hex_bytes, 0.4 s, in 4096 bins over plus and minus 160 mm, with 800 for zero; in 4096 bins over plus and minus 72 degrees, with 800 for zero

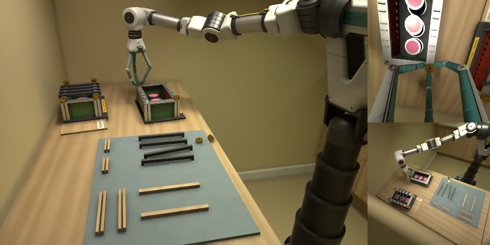R -213 413 1269, 0 100 0, -99 0 10, 25, tips 0 -17 199, 18 10 199, -16 10 199. Base. Camera 521, 0 44 90, 100 -1 0

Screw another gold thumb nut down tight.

800800800800800800CBD8007C57FF8228128017D7818800800800800
